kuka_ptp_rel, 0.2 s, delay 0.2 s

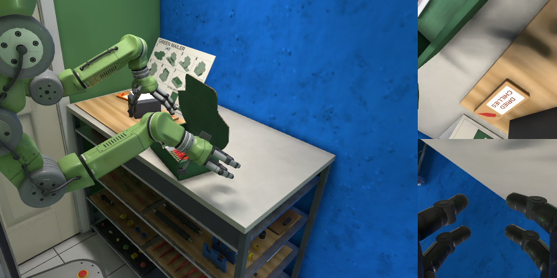R joints -4 -27 36 99 -10 -68 -55, 560 -264 919, 76 -35 -54, 26 94 -24, 36, tips 19 -26 147, 18 26 147, -18 26 147, -18 -26 147. L joints -3 -29 77 69 50 -130 8, 495 158 934, 23 -7 -97, -70 68 -22, 126, tips 18 83 141, 18 -84 141, -18 -83 141, -18 83 141. Torso joints 719. Base. Camera 58 -890 1459, 49 72 -49, 85 -53 6

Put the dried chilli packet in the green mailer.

R: GRIP(36.0)
L: PTP_REL {A1 3.22, A2 8.54, A3 -0.39, A4 -11.24, A5 -0.23, A6 -0.69, A7 10.84}
